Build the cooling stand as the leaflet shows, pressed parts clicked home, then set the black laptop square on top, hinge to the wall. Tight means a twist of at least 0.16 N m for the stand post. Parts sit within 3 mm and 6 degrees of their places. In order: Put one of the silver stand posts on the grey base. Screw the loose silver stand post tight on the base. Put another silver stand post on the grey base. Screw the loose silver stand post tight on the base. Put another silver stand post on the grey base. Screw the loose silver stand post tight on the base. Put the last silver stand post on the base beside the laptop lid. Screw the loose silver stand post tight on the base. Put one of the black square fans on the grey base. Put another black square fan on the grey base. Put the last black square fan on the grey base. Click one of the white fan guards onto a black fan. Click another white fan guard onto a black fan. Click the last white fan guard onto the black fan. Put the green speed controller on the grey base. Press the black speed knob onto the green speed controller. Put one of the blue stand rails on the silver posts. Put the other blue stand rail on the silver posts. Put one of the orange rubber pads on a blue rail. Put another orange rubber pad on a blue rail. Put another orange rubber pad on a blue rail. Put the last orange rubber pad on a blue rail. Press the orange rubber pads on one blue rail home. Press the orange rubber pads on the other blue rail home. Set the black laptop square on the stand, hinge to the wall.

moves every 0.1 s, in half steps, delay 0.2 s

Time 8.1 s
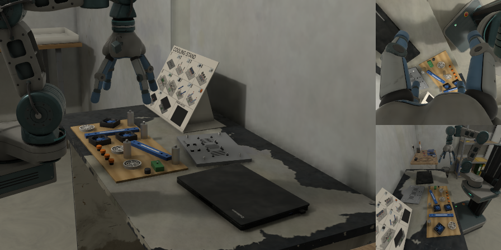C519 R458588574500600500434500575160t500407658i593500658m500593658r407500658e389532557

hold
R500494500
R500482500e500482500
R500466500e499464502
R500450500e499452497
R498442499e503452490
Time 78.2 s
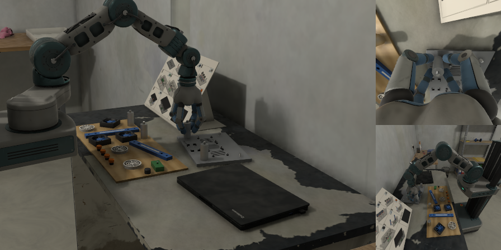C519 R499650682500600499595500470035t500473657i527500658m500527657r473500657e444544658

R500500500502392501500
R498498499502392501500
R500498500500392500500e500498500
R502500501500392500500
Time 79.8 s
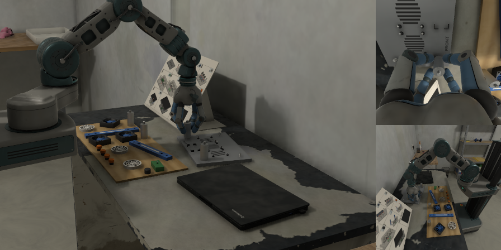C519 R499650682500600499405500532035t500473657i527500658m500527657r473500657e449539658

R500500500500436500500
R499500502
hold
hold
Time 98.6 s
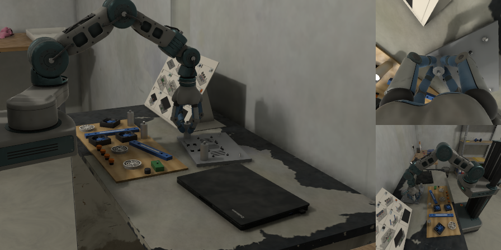C519 R499650682499600500537500407020t500481657i520500657m500520657r481500657e444545658

R502500501499610497500
R502500501498610499500
R502500501500610500500
R502500501501602498500
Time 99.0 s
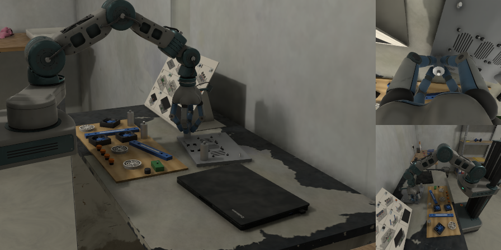C519 R499650682500600499461499408020t500481657i520500657m500520657r481500657e443547658

R500500500501564498500
R500500500500526500500
hold
hold
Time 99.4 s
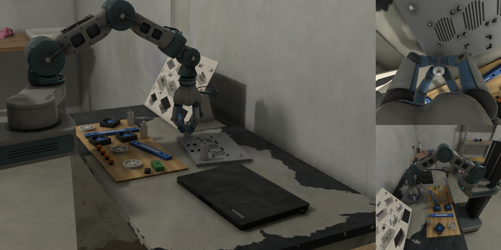C519 R499650682500600500416500445020t500481657i520500657m500520657r481500657e443547658

R500500500500492500500t500509496i486500494m501486494r513500494
R500500500500480500500t500503499i495500498m500495498r504500498
R500500500500446500500t500499500i501500500m500501500r499500500e500502500
R501500498500412500500t500497500i503500500m500503500r497500500
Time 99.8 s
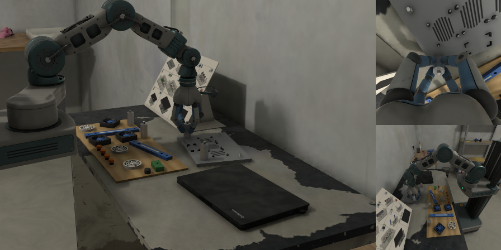C519 R499650682500600500418500443020t500481657i520500657m500520657r481500657e443547658

R501500498500394500500t500495500i505500500m500505500r495500500
R500500500500390500500t500493500i506500500m500506500r494500500e504496501
R500500500500388500500t500495500i504500500m500504500r494500500
R500500500500388500500r497500500
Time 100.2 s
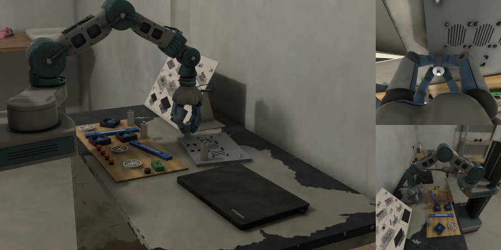C519 R499650682500600500467500406028t500477657i524500657m500524657r477500657e443546658

R501500498499390502500e500502500
R500498500499390502500
R499498502500388500500
R500500500502388501500
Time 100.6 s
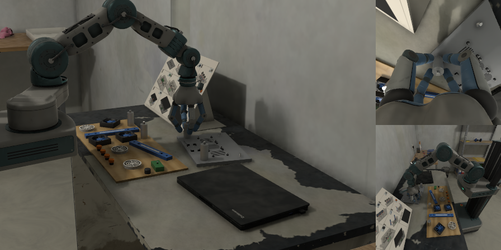C519 R499650682500600499545500411035t500473657i527500658m500527658r473500657e444546658

R501500498499390502500
R500500500500390500500
R500500500500390500500
R500500500499390502500e502500501
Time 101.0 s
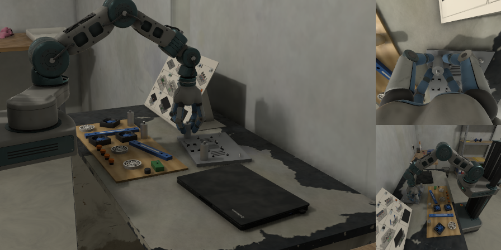C519 R499650682500600499595500470035t500473657i527500658m500527658r473500657e445544658

R500500500499390502500
R500500500500388500500
R500498500500388500500
R500498500500390500500
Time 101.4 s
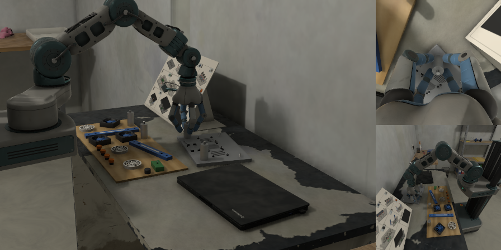C519 R499650682500600500588500548035t500473657i527500658m500527657r473500657e445543658

R500500500499390502500e502500501
R500500500499390502500
R500500500500390500500
R500500500500390500500
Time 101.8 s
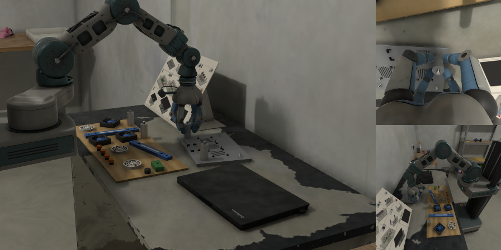C519 R499650682500600500527501596035t500473657i527500658m500527658r473500657e446542658

R501500498500388500500
R500498500500388500500
R500500500500390500500e504496499
R500500500500398500500
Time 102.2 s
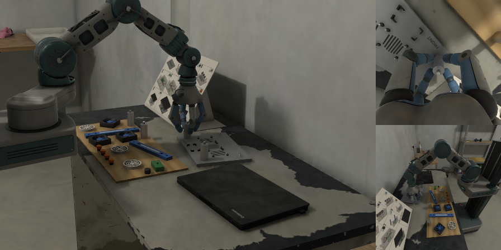C519 R499650682500600500449500586035t500473657i527500658m500527658r473500657e448540658

R500500500500434500500
R500498500500474500500
hold
hold
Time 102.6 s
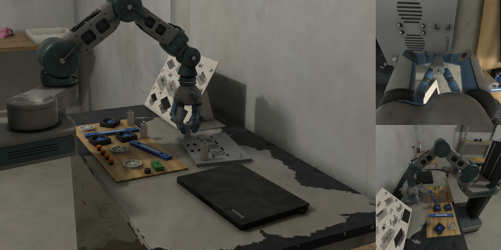C519 R499650682500600500410500543035t500473657i527500658m500527657r473500657e448540658

hold
R500500500500506500500t500511500i489500500m500488500r511500500
R500500500500518500500t500512500
R500500500500552500500t500508500i495500500m500492500r508500500
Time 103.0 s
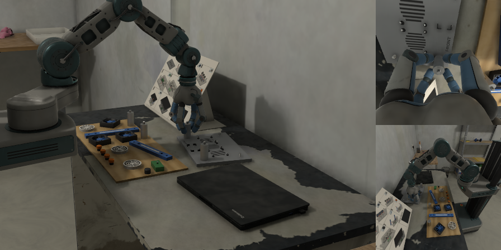C519 R499650682500600500410500544031t500475657i525500658m500525658r474500657e448540658

R500500500500584500500t500501498i495500497m500495497r502500498e493510502
R500502500500602500500t500505495i487500492m500488492r509500494
R500502500500606500500t500510493i481500489m500482489r515500491
R500500500500608500500i483500491m500484491r514500493
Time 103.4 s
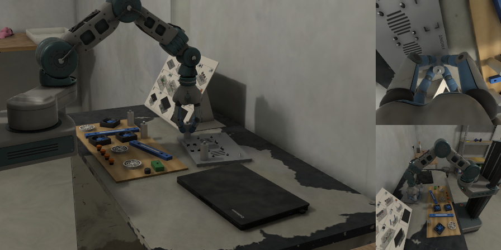C519 R499650682500600500444500583022t500479657i521500658m500520658r480500657e447541658

R500498500500608500500r513500493
R500498500500606500500t500509496
R500498500500602500500e489510501
R500498500500588500500
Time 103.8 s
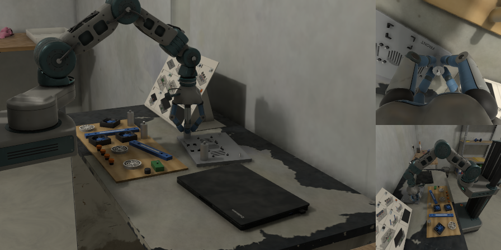C519 R499650682500600500518500598020t500480656i520500657m500520657r481500656e447542658

R500498500501572498500
R500498500500562500500
R500498500500558500500
R501498503500558500500
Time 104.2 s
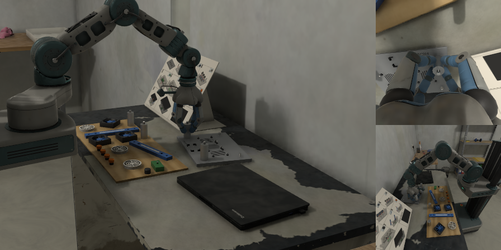C519 R499650682500600500568500574020t500480656i520500657m500520657r481500656e446543658

R499498502500560500500
R499498502500560500500
R499498502500558500500
R502498501500558500500
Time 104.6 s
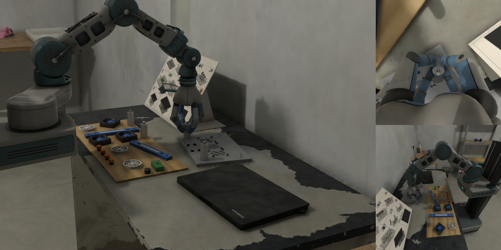C519 R499650682499600500592501539020t500480656i520500657m500519657r480500656e445543658

R502498501498556499500
R500498500498544499500
R500500500500494500500
hold
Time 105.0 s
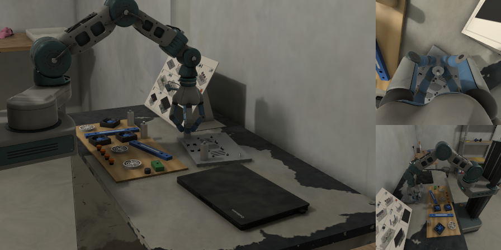C519 R499650682499600499600501502020t500480656i519500656m500519657r480500656e445544658

hold
hold
hold
Rt500507497i488499494m500488494r511499495
Rt500503499i495500498m500495498r504500498
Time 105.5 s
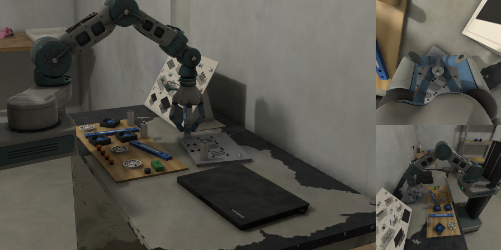C519 R499650682499600499599501511021t500479657i520500657m500520657r479500656e446544658

Rt500499500i501500500m500501500r499500500
Rt500497500i503500500m500503500r497500500
Rt500495500i505500500m500505500r495500500
Rt500487500i514500500m500514500r487500500
Rr489500501
Rt500493501i509500501m500509501
hold
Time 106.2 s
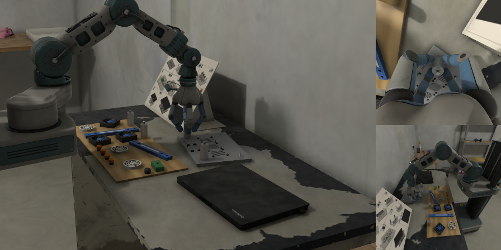C519 R499650682499600499599501511039t500470657i529500657m500529657r471500657e446544658

Rm500501500
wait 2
R500498500
R500482500
R498460499500498500500
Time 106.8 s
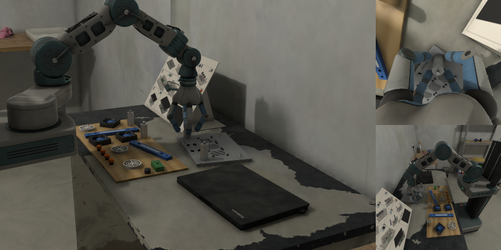C519 R499650682499600499599501512049t500466658i535500658m500534657r466500657e446544658

R481438500500486500500t500499500
R455428502500468500500
R423446504502444501500
R395478506500426500500
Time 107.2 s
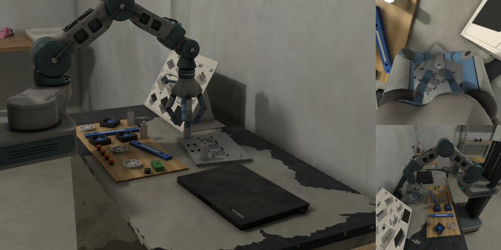C519 R495639682500600500598500522050t500465658i535500658m500534657r466500657e439536657

R384498507500418500500
R386500507500418500500e418472499
R402498504499428502500
R419498503497442501500
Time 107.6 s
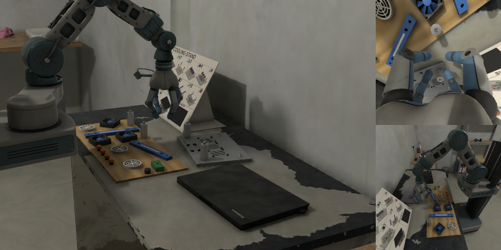C519 R473636684500600501571499571050t500465658i535500658m500534657r466500657e422527656

R446502504497460501500
R466502502500476500500
R485500501500490500500
hold
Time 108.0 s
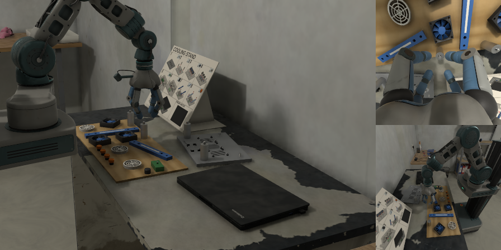C519 R460636684500600500545499589050t500465658i535500658m500534657r466500657e413524655

R500500500499500502500
hold
hold
hold
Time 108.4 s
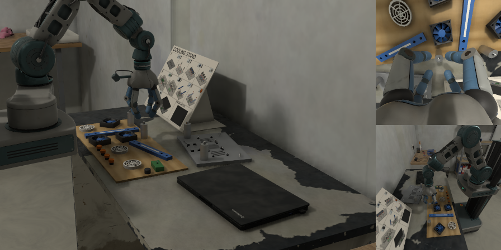C519 R459636684500600500544500590050t500465658i535500658m500534657r466500657e413524655

R502510501
R501524503
R501542503
R501554503
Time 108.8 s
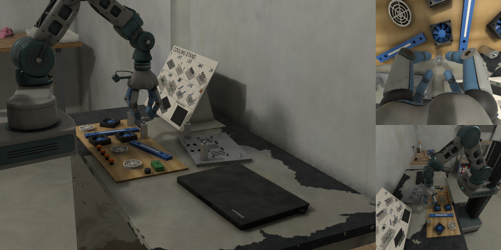C519 R459638685500600500544500590050t500465658i535500658m500534657r466500657e414525656

R500556500
R501548498
R501534498
R500522500
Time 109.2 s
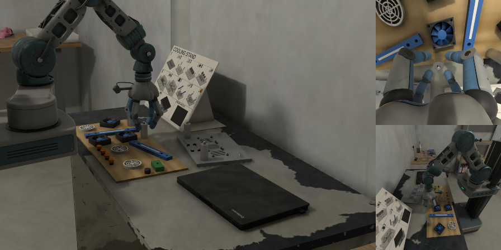C519 R459649685500600500544500590050t500465658i535500658m500534657r466500657e420530659

hold
hold
hold
hold
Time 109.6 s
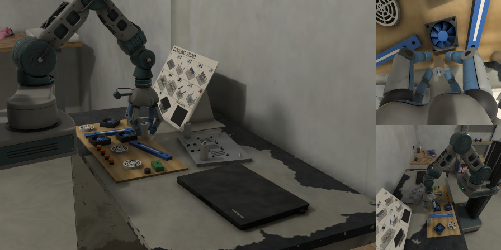C519 R459652685500600500544500590050t500465658i535500658m500534657r466500657e421531660

Rt500506500i493500500m500495500r505500500
Rt500512500i487500500m500489500r511500500
Rt500513500i487500500m500489500r512500500
Rt500513500i487500500m500488500r512500500
Rt500506500i494500500m500489500r510500500
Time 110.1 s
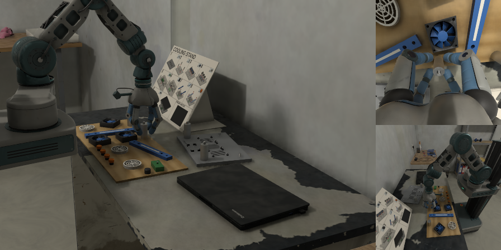C519 R459652685500600500544500590032t500475658i525500658m500526657r474500657e421531660

Rt500506499m500495500r505500500
Rt500504498i494500497m500497498r504500498
Rt500509496i486500493m500490494r511500494
R500502500t500512493i480500489m500483490r517500490
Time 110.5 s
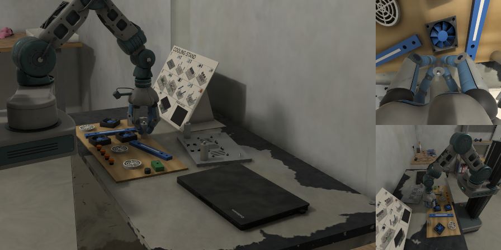C519 R459652685500600500544500590022t500481658i521500659m500522658r480500658e421531660

Rt500512493i480500489m500482490r518500490
hold
Ri481500490m500483491
hold
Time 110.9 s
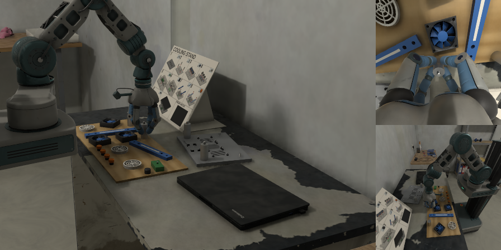C519 R459652685500600500544500590020t500482657i519500658m500521657r480500657e421531660

hold
R500474500
R505448497500496500500
R530432485500474500500
R562432470500448500500
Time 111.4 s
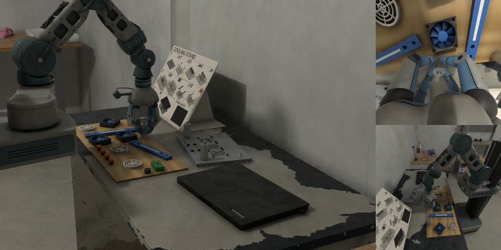C519 R460649685500600500544500590020t500482657i519500658m500521657r480500657e419528658

R599458454500420500500
R621490445500398500500e579520477
R632510442500388500500
R631512452500388500500
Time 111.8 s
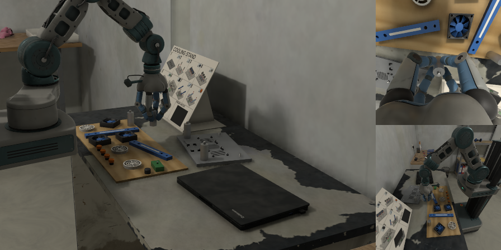C519 R474638678500600500501500600020t500482657i519500658m500521657r480500657e428527653

R627510491500388500500
R625510536501388498500
R619510568501388498500
R613510574501394498500e583582529
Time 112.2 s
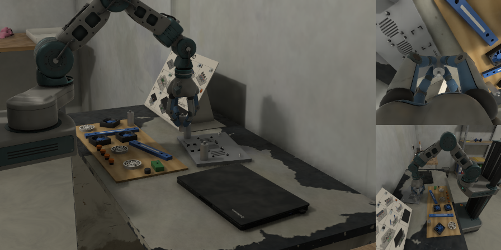C519 R501640672499600500429499570020t500482657i519500658m500521657r480500657e449536652

R596508567501410498500
R575508556501428496500
R550504539503450497500
R532502525503468499500
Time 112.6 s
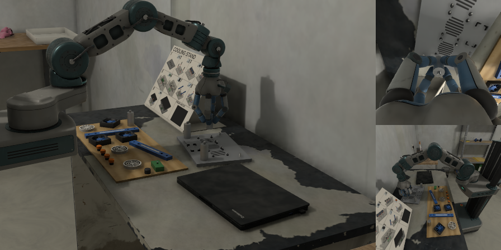C519 R523642686499600499400499507020t500482657i519500658m500521657r480500657e465552657

R515500513
R504500506501496498500
hold
hold
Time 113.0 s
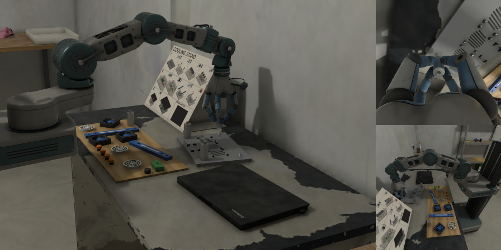C519 R529643690499600500401499487020t500482657i519500658m500521657r480500657e469557657

Rt500511495
hold
hold
R500502500
R501508498
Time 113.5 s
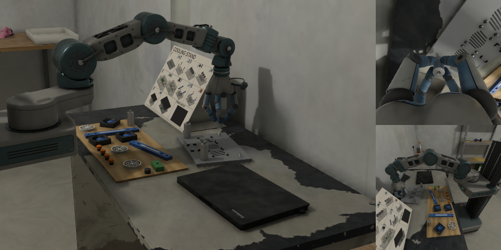C519 R529643690500600500401500487020t500482657i519500658m500520657r480500657e468557657

R501510498502500501500
R501512498
R501512498
R500512500
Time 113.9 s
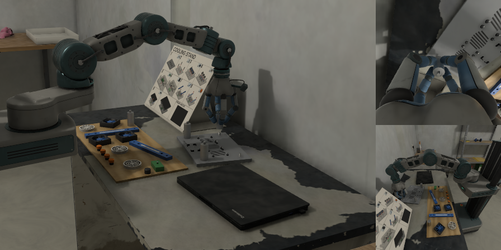C519 R529644690500600501401500487020t500482657i519500658m500520657r480500657e469558657

R499510502
R500510500
R500510500
R500512500
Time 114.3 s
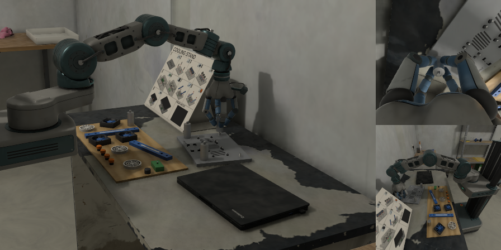C519 R529647690500600501401500487020t500482657i519500658m500520657r480500657e469559657

R500512500
R500512500
R500510500
R500500500
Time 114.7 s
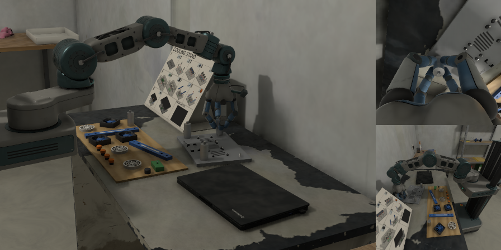C519 R529649690500600501401500487020t500482657i519500658m500520657r480500657e470560657

hold
hold
hold
hold
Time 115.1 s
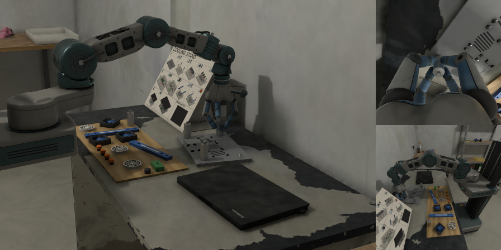C519 R529649690500600501401500487020t500482657i519500658m500520657r480500657e470560657

hold
R500500500500506500500
R500500500500516500500
R500500500500548500500
R500500500500582500500
R500500500500598500500t500510496r518500490
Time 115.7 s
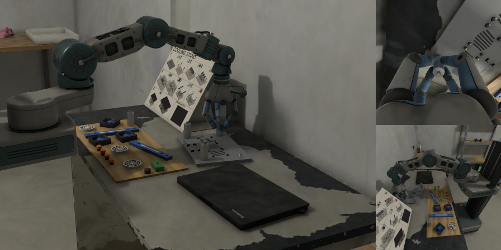C519 R529649690500600500400500496020t500482657i519500658m500520657r480500657e470560657

R500500500500600500500
R500500500500600500500e496512505
R502500501500602500500
R502500501500602500500
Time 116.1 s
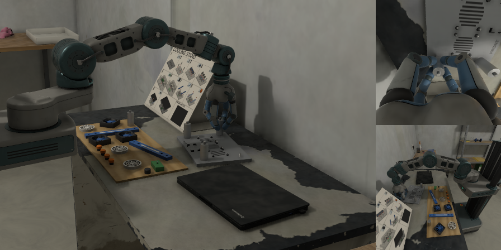C519 R529649690500600500420500561020t500481657i519500658m500520657r480500657e469562658

R502500501500602500500
R502500501500600500500
R502500501500600500500e495514503
R502500501502602501500
